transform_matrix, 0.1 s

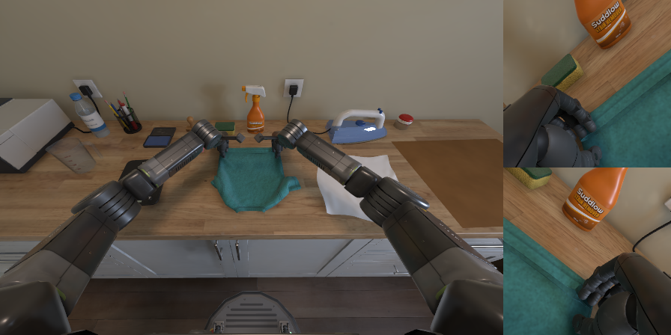R 647 -103 934, 7 1 -100, 99 7 7, 19, tips 14 30 124, 21 64 125, 4 64 126, -12 65 122, -28 67 110. L 647 113 935, 8 -1 -100, -99 7 -8, 18, tips 15 -31 124, 21 -63 125, 4 -64 125, -12 -65 122, -28 -67 109. Base. Head 0 48. Camera 73 0 1478, 67 0 -74, 0 -100 0
right matrix: -0.072 0.995 0.070 0.647 0.997 0.072 0.006 -0.103 0.001 0.070 -0.998 0.934; gripper: 0.019; thumb: 0.014 0.030 0.124; index: 0.021 0.064 0.125; middle: 0.004 0.064 0.126; ring: -0.012 0.065 0.122; little: -0.028 0.067 0.110
left matrix: -0.074 -0.994 0.075 0.647 -0.997 0.074 -0.007 0.113 0.002 -0.076 -0.997 0.935; gripper: 0.018; thumb: 0.015 -0.031 0.124; index: 0.021 -0.063 0.125; middle: 0.004 -0.064 0.125; ring: -0.012 -0.065 0.122; little: -0.028 -0.067 0.109
base: 0.000 0.000 0.000
head: -0.001 0.836

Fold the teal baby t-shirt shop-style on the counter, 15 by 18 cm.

right matrix: -0.072 0.995 0.069 0.647 0.997 0.071 0.006 -0.103 0.001 0.070 -0.998 0.934; thumb: 0.015 0.030 0.124; middle: 0.004 0.064 0.125; little: -0.028 0.066 0.110
left matrix: -0.074 -0.994 0.075 0.647 -0.997 0.073 -0.008 0.113 0.002 -0.075 -0.997 0.934; gripper: 0.020; thumb: 0.015 -0.029 0.124; index: 0.021 -0.064 0.125; middle: 0.004 -0.065 0.125; ring: -0.013 -0.065 0.122; little: -0.027 -0.067 0.109
head: -0.004 0.834
